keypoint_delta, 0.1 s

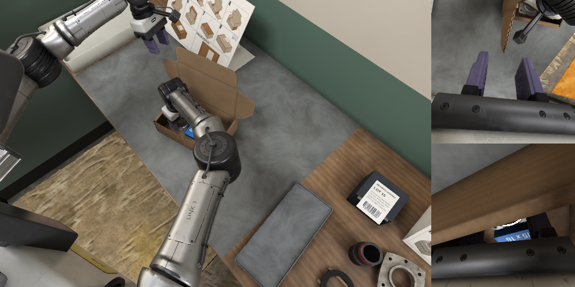R -150 857 519, 0 100 0, 72 0 69, 57. L -195 622 658, 20 96 -19, -53 -5 -85, 40. Base. Camera 878, -2 90 44, 100 2 0

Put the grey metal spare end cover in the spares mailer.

R501500500487500488511500511 L500500500500500500500500500 B500500500
